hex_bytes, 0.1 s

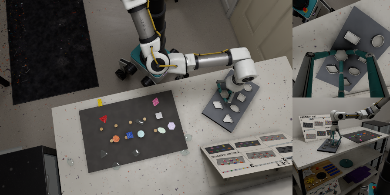R 402 1213 409, 0 100 0, 81 0 -58, 36, tips 0 -25 199, 21 12 199, -21 13 199. Base. Camera 1242, -1 95 31, 100 1 0

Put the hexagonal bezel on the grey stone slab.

800800800800800800DFB8007C980D85982C8257AB831825800800800
